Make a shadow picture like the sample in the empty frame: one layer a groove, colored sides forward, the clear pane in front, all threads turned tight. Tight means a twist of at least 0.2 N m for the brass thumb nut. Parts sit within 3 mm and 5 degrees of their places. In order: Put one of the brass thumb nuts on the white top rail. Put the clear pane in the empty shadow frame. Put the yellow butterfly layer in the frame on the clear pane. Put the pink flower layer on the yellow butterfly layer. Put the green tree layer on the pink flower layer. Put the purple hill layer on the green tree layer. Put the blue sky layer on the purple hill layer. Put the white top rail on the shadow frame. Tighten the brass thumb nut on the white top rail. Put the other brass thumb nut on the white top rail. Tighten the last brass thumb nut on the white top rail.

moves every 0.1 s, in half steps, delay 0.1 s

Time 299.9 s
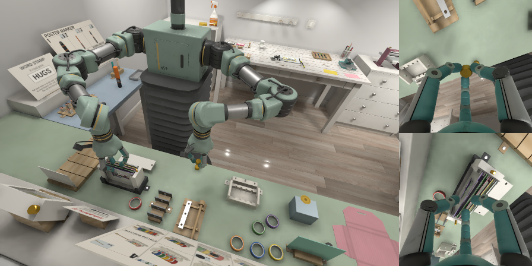C543 R428649361501600500529499596026t500479647i518511646m482510647e386580420 L511650369500600500402500518020t500519647i515492647m485490646e578587391

R371488498
R365494497499500502500
R365496497
R364496499
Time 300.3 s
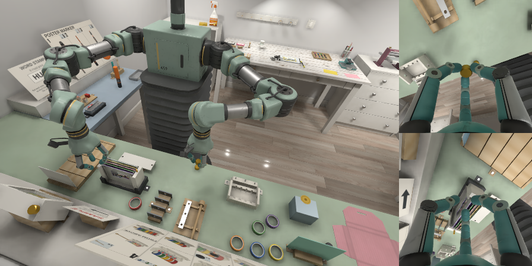C543 R407647360501600500529499596026t500479647i518511646m482510647e378579425 L511650369500600499402500518020t500519647i515492647m485490646e578587391

R364496499 Lt501490495i491505495m510508494
R364498499
R369504497
R379518499
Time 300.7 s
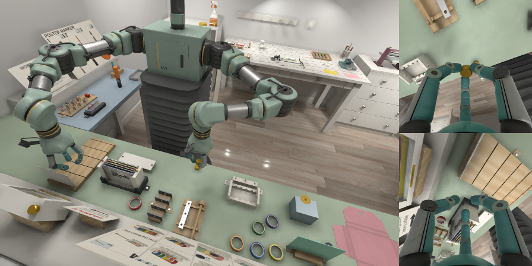C543 R386647359500600500529500596026t500479647i518511646m482510647e373579429 L511650369500600499402500518020t500519646i514491647m485491646e578587391

R405528500
R442536502
R472532503
R490524502
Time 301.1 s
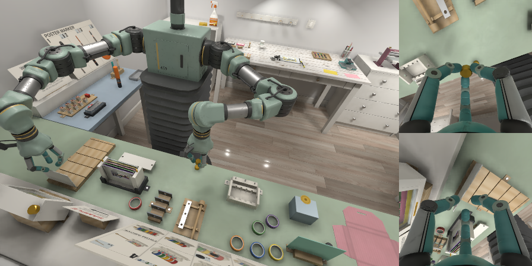C543 R371652358501600501529499596026t500479647i518511646m482510647e373583429 L511650369500600499402500518020t500519646i514491647m485491646e578587391

hold
hold
hold
hold
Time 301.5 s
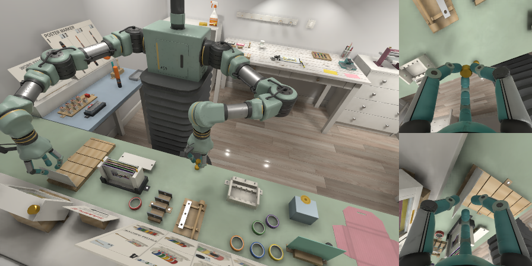C543 R370654358500600500529500596026t500479647i518511646m482510647e373584428 L511650369500600499402500518020t500519646i514491647m485491646e578587391

R502510505t500506500i496498500m505497500
R503522503
R503530503t500506500i496498500
R501528503t500506500i496497500m505497500
R501518503t500506500i496497500m505497500
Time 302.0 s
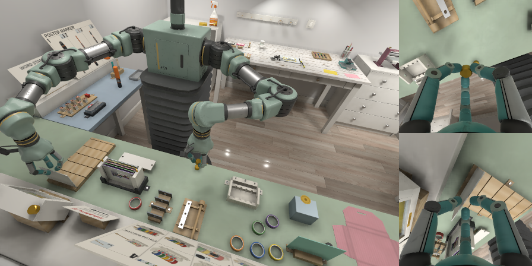C543 R370658358500600500529500596016t500485647i514509646m486508647e374586428 L511650369500600499402500518020t500519646i514491647m485491646e578587391

R501508503t500506500i496497500m505497500
Rt500506500i496498500m505497500
Rt500502499i496498500m505497499
Rt500500499i499500500m506496499
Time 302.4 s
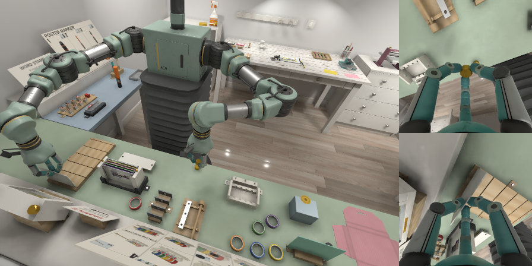C543 R370660358500600500529500596005t500491648i510506647m491506648e374587428 L511650369500600499402500518020t500519646i514491647m485491646e578587391

Rt500511494i489493493m512492492
Rt500521488i478487483m523486482
R500494504t500528481i471483474m529482471
R500474504t500526483i473483476m528482473
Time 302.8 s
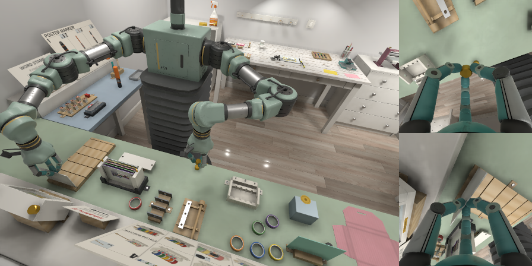C543 R370660358500600500529500596000t500492646i507505645m496505646e374587428 L511650369500600499402500518020t500519646i514491647m485491646e578587391

R500450504
R500416504
R502392505
R502376505
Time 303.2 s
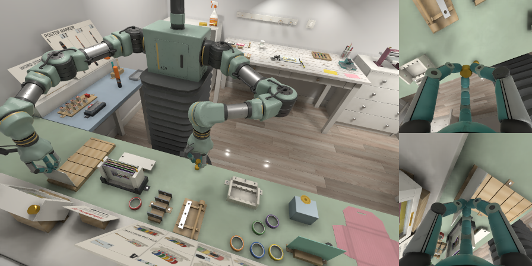C543 R370652358500600500529500596000t500493646i506505645m496505646e373581428 L511650369500600499402500518020t500519646i514491647m485491646e578587391

R502374505
R502386505
R502404505
R500436504
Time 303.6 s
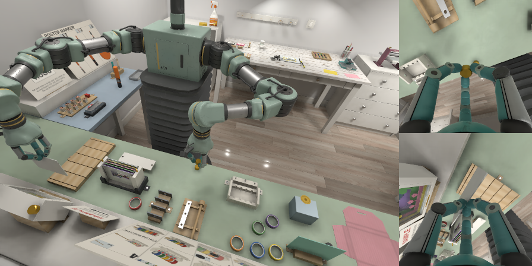C543 R370633358500600500529500596000t500493646i506505645m496505646e373570429 L511650369500600499402500518020t500519646i514491647m485491646e578587391

R500466504
hold
hold
hold
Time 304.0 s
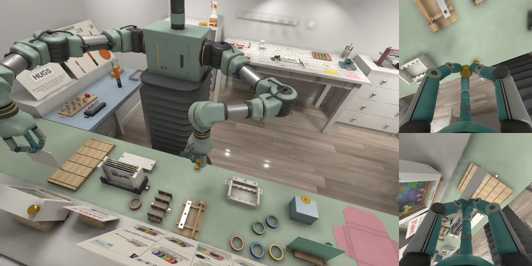C543 R370627358500600500529500596000t500493646i506505645m496505646e374568429 L511650369500600499402500518020t500519646i514491647m485491646e578587391

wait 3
R502498505
hold
R502498505
hold
hold
R522496506
R546496506
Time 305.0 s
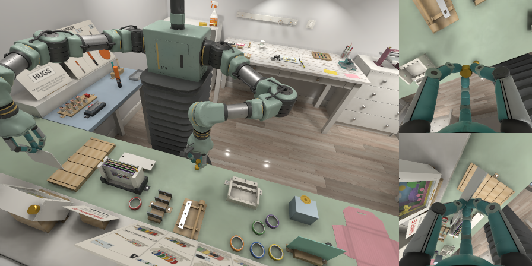C543 R371627358500600500529500596000t500493646i506505645m496505646e374567429 L511650369500600499402500518020t500519646i514491647m485491646e578587391

R579496506e509504495 Lt501491496i492507496
R605498507e513508491
R624498509497500501500
R633496509
